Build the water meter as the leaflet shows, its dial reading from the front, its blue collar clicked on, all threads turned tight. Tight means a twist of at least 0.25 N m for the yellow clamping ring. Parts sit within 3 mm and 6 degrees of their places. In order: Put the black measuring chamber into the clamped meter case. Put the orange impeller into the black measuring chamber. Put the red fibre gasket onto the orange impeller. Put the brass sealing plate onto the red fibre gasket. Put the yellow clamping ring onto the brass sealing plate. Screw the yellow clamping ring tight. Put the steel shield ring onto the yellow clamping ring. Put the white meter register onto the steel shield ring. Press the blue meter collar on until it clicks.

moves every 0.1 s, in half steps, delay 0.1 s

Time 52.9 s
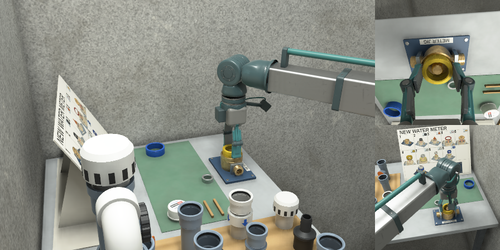C524 R527633497501600500508500400051e548577484

R500502500500600500500
hold
hold
hold
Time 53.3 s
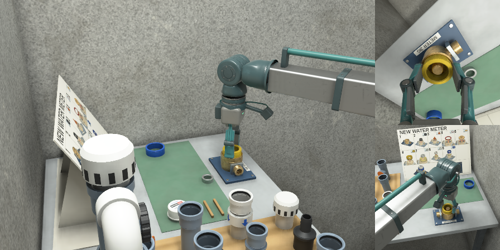C524 R527633497500600500465500406051e548577484

hold
hold
R500500500500500500510
R500500500500500500509
hold
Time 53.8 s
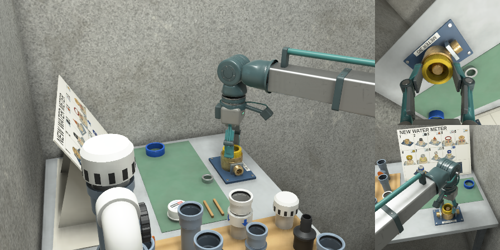C524 R527633497500600499464500407055e548577484

R500500500
R500500500500476500500
R500500500500434500500
R500500500500396500500
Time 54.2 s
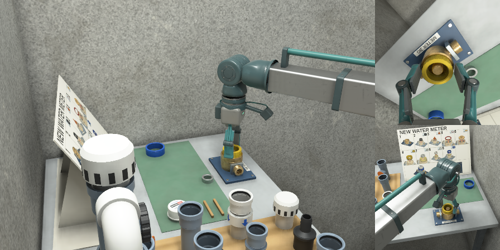C524 R528633497500600500470500405060e548577484

R500500500500372500500
R500500500500364500500
R500500500500360500500
R500500500500358500500
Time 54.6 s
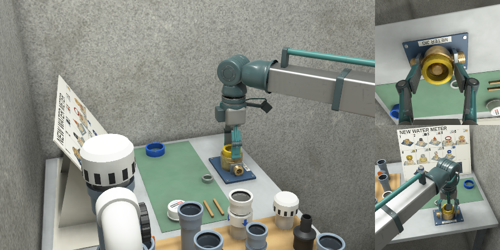C524 R528633497501600500536500407060e548577484

R500500500500358500500
R500500500500358500500
R500500500500358500500
R500500500500358500500
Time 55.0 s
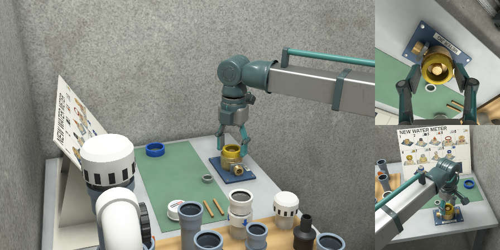C524 R528633497500600500592500460060e548577484

R500500500500358500500
R500500500500358500500
R500500500500358500500
R500500500500358500500
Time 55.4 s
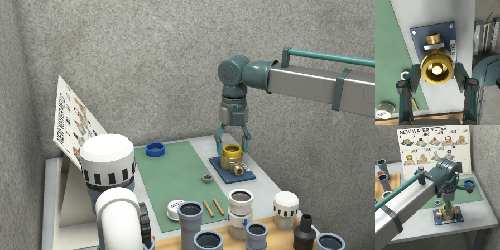C524 R528633497500600501596500527060e549577483

R500500500500358500500
R500500500500358500500
R500500500500358500500
R500500500500358500500
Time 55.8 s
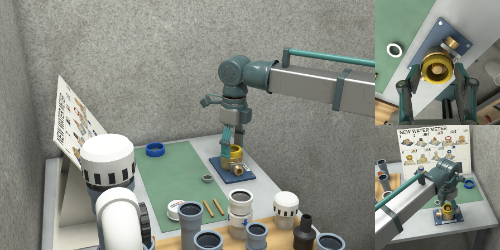C524 R528633497500600500540500591060e549577484

R500500500500358500500
R500500500500358500500
R500500500500358500500
R500500500500358500500
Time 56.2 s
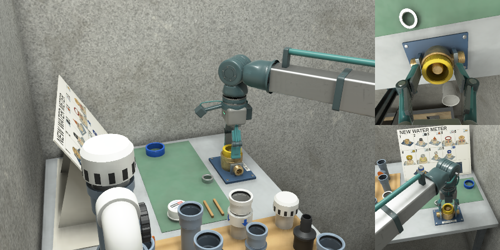C524 R528633497499600500464500593060e549577484

R500500500500358500500
R500500500500358500500
R500500500500358500500
R500500500500358500500
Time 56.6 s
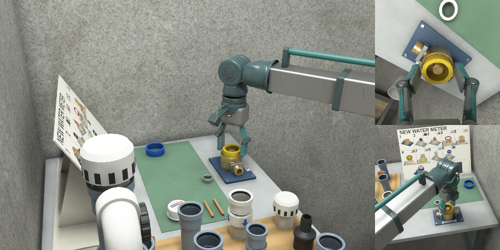C524 R528633497500600499409500541060e549577484

R500500500500358500500
R500500500500358500500
R500500500500358500500
R500500500500382500500
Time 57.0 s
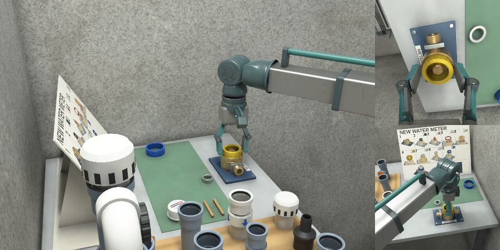C524 R528633497500600499407500464060e548577484

R500500500500424500500
R500500500500462500500
hold
hold
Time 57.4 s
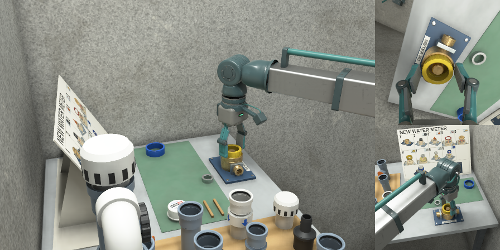C524 R528633497501600500430500429060e548577484

hold
R500500500500500500487
hold
hold
hold
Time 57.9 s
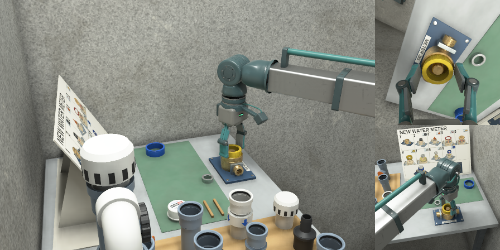C524 R528633497501600500431500428054e548577484

hold
hold
R500500500500500500495
hold
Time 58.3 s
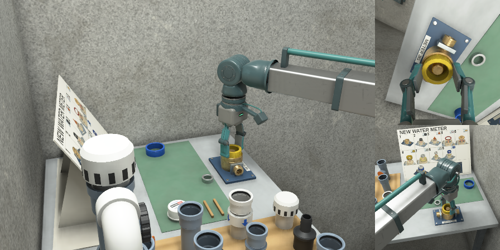C524 R527633497500600499431500428051e548577484

hold
R500500500500546500500
R500500500500590500500
R500500500500626500500
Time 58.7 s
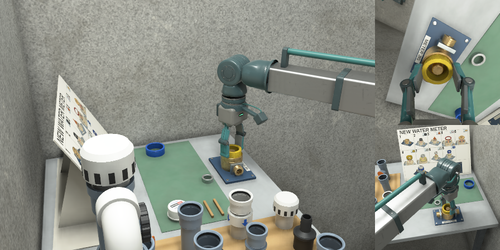C524 R527633497500600499423500436051e548577484

R500500500500638500500
R500500500500644500500
R500500500500644500500
R500500500500646500500
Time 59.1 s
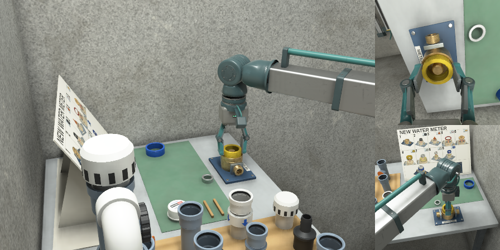C524 R527633497500600499400500496051e549577484

R500500500500646500500
R500500500500646500500
R500500500500646500500
R500500500500646500500
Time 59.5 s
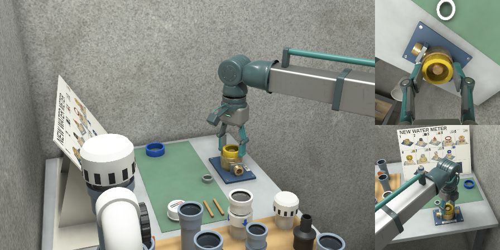C524 R527633497499600500435500576051e549577484

R500500500500646500500
R500500500500646500500
R500500500500646500500
R500500500500646500500
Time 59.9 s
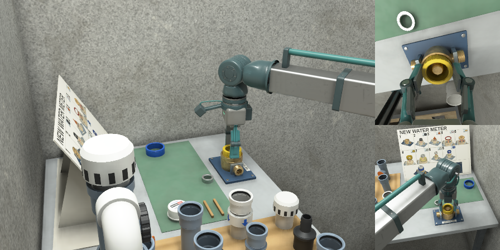C524 R527633497499600500509500600051e549577484

R500500500500646500500
R500500500500646500500
R500500500500646500500
R500502500500646500500
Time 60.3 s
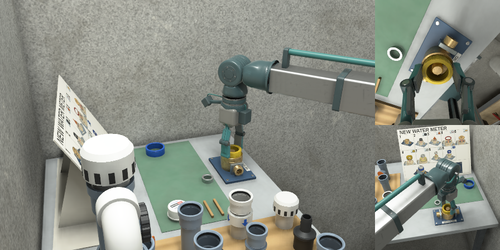C524 R527633497500600501578500562051e549577483

R500502500500646500500
R500502500500646500500
R500502500500646500500
R500502500500646500500
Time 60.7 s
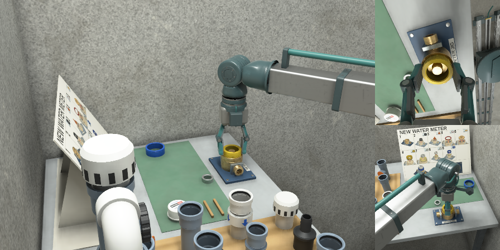C524 R527633497500600501600500497051e549577483

R500502500500640500500
R500500500500614500500
R500500500500584500500
R500500500500562500500
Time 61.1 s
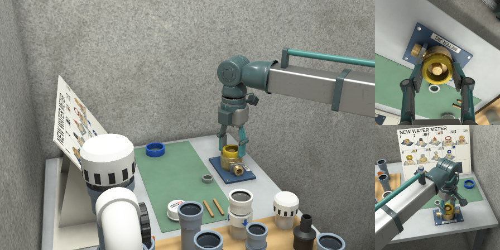C524 R527633497501600500566500425051e548577484

R500500500500548500500
R500500500500538500500
R500500500500528500500
R500500500500522500500
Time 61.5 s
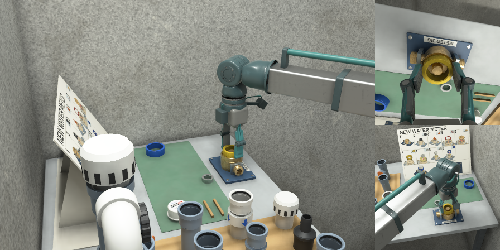C524 R527633497501600500544500410051e548577484

R500500500500520500500
R500500500500518500500
R500500500500518500500
R500500500500518500500
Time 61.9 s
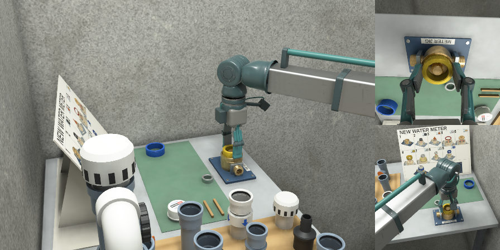C524 R527633497501600500533500406051e548577484

R500500500500518500500
R500500500500518500500
R500500500500520500500
R500500500500520500500
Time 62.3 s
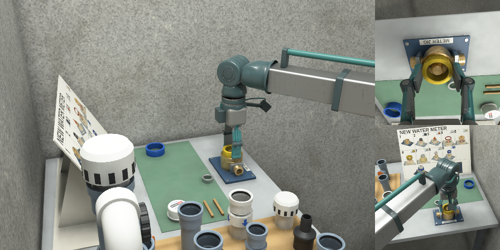C524 R527633497501600500524500403051e548577484

R500500500500520500500
R500500500500500500500
hold
hold
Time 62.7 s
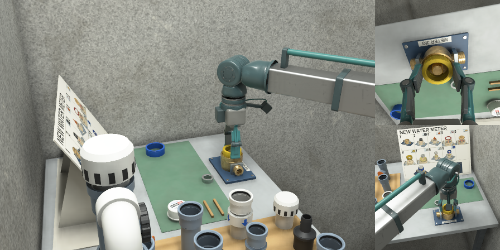C524 R527633497501600500518500402051e548577484

hold
hold
R500500500500496500510
R500500500500496500509
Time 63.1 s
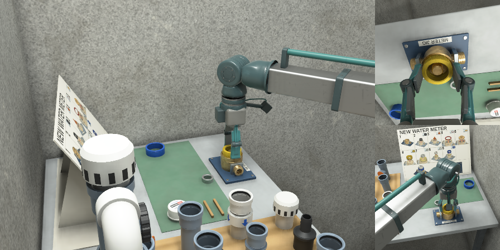C524 R527633497501600500519500402051e548577484

hold
hold
hold
hold
R500482500
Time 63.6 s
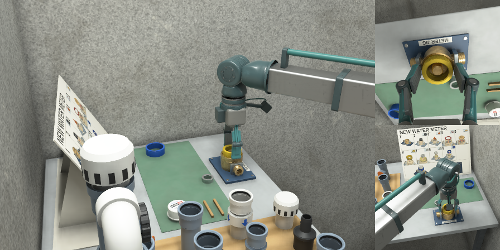C524 R527633497501600500521500402060e548577484

R497464497
R492454493500498500500
R486458489500488500485
R484472487500456500500
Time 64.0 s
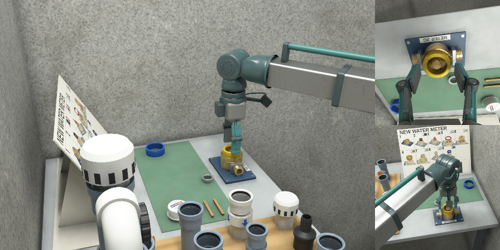C524 R527628497501600500521500402060e548573483

R486484489500418500500
R486492489500392500500
R484498487500378500500
R482500484500374500500
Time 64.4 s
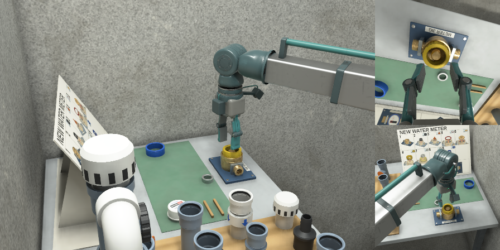C524 R524625494501600500567500425045e545570481

R479504481500372500500
R476504480500370500500
R475506479500370500500
R475504479500370500500
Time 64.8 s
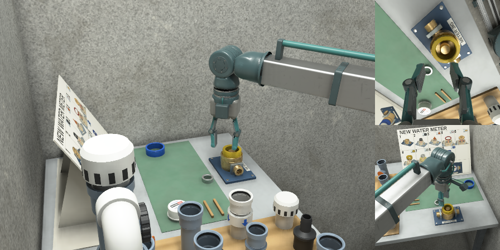C524 R521626491500600501599500487045e542570478

R475504479500370500500
R476504480500370500500
R476506480500370500500
R479506484500372500500
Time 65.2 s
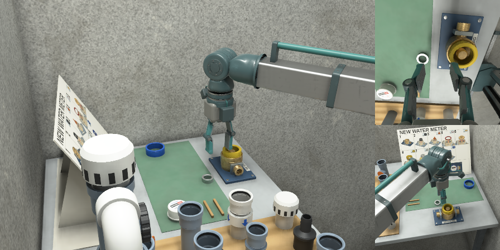C524 R517627488500600501583500556045e539571476

R480506485500372500500
R483506485500372500500
R483506485500370500500
R484508487500370500500
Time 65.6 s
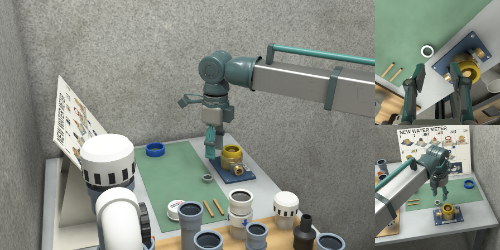C524 R514628486499600500535500594045e537572474

R484510487500378500500
R482518484500410500500
R479528481500448500500
R482538484
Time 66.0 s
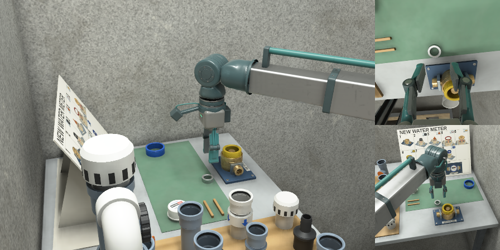C524 R511629484499600500475500597045e535573473

R487544490
R493534495
hold
R499508498
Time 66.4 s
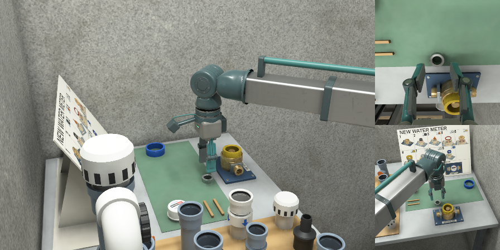C524 R509636482499600500470500595045e532579471

hold
hold
hold
R503512500
R503522500
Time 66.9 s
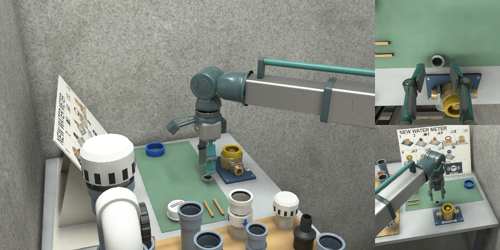C524 R509636482499600500470500595045e532580471

R503532500
R503534500
R502532499
R500526500
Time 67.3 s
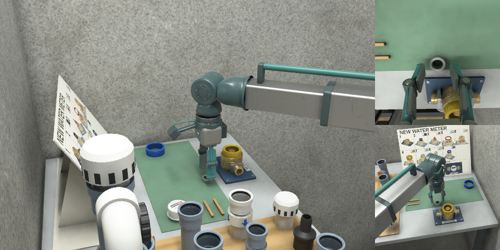C524 R510641482499600500470500595045e533584471

hold
hold
hold
R500502500500502500483
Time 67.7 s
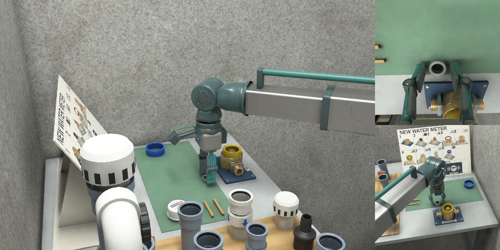C524 R510644482499600500470500595045e533586471

hold
hold
hold
hold
hold
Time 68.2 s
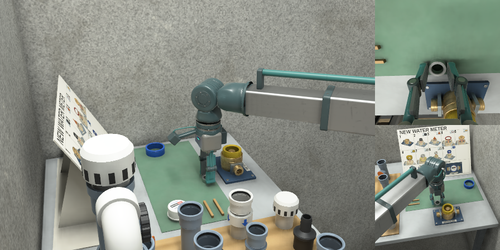C524 R510644482499600500471500596031e533586471

hold
R500500500500500500496
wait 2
R500484500
R500464500
R500438500
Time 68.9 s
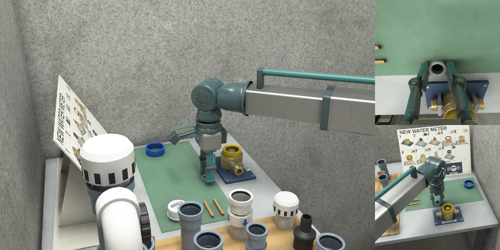C524 R510642482499600500471500596031e533584471

R503420500
R509410508
R522412518
R544428539
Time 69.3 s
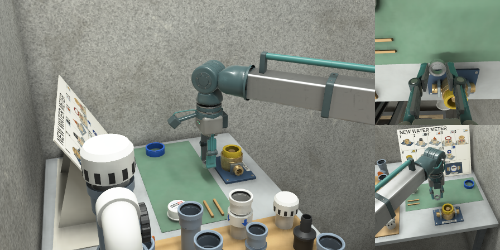C524 R511629483499600500471500596031e534573472

R565450555
R576472565
R576488565
R561500553
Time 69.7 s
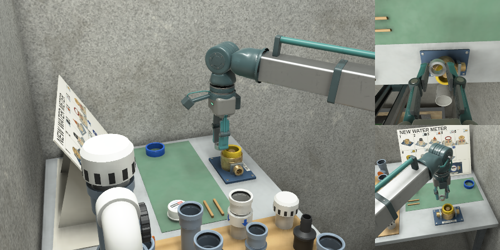C524 R522622492499600500471500596031e544567480

R544508539
R526518523
R513522513
R507518505
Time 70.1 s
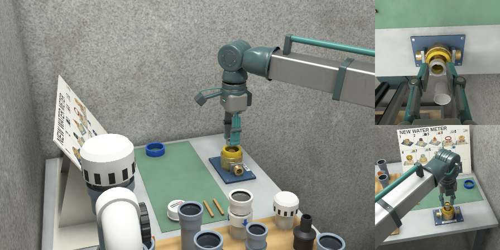C524 R527624497499600500471500596031e548568483

hold
hold
R500502500
hold
hold
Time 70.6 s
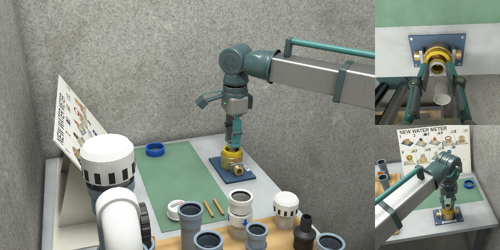C524 R528626497499600500471500596031e549570484

R500502500
R500506500
R497510500
R497514500
R497516500
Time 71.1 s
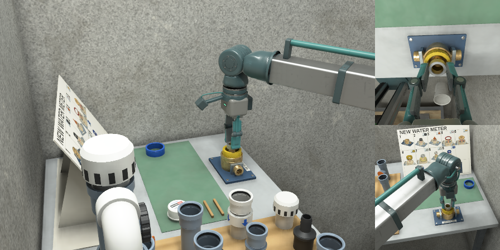C524 R527627497499600500471500596031e549572484

R500516500
R500512500
hold
hold
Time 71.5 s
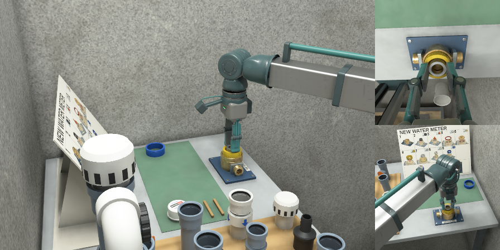C524 R527629497499600500471500596031e549573484

hold
hold
R500500500500500500510
R500500500500500500507
hold
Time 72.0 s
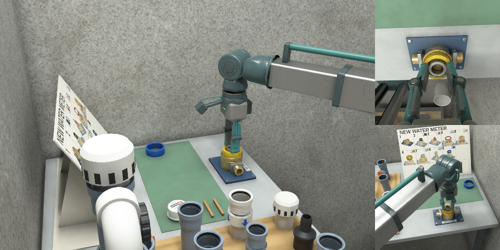C524 R527629497499600500471500596038e549573484

hold
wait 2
R497484497
R492470491
R479468471
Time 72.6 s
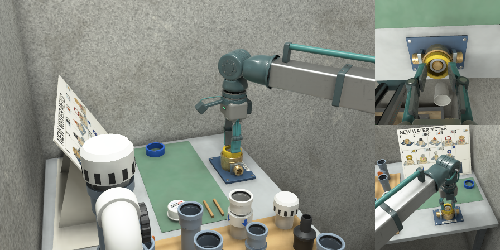C524 R527628497499600500471500596038e548572483

R463478445500500500526
R445492419
R431500399
R421504386
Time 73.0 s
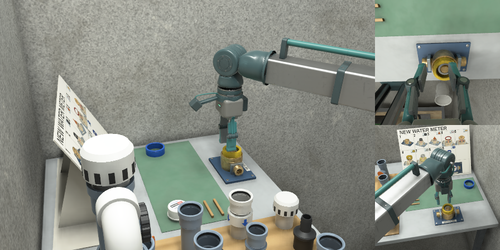C524 R521625488499600500471500596048e542570474

R417506382
R416506380
R416506380
R416506380
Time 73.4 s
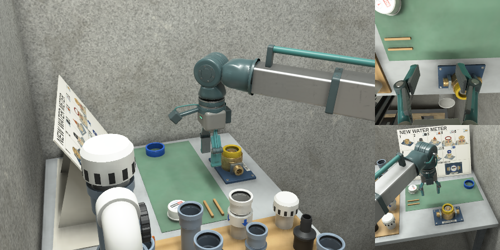C524 R508626469500600500471500596064e530570458

R417506382
R422512388
R431520399
R451530427
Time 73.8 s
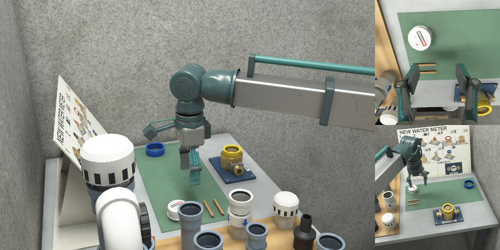C524 R495627451500600500471500596064e518572442

R470534457
R486526480
R495516494
hold
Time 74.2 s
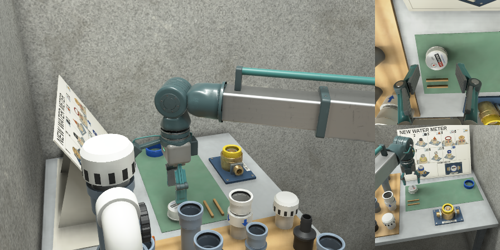C524 R490632443499600500471500596064e515576438

hold
hold
R503512500
R506524501
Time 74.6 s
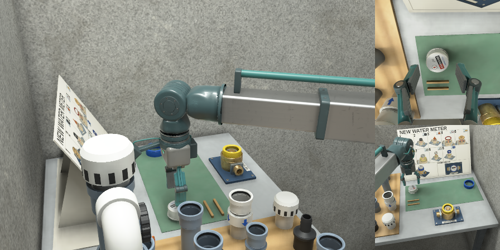C524 R490633443499600500471500596064e515576438

R506532501
R504534502
R501532502
R501530502
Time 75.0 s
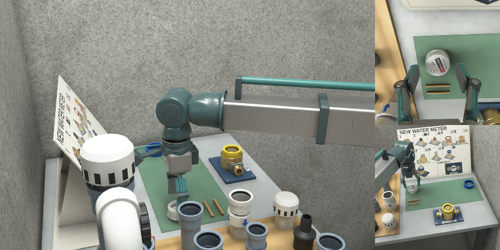C524 R491638443499600500471500596064e515581438

R500526500
R500522500
R500516500
hold
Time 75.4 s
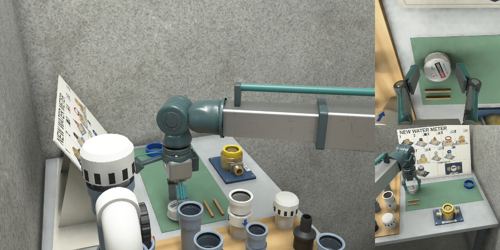C524 R491642443499600500471500596064e515584438

hold
hold
R500500500499500498479
hold
hold
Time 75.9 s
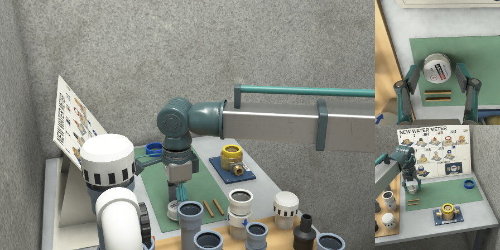C524 R491642443500600500471500596064e515584438

hold
hold
hold
hold
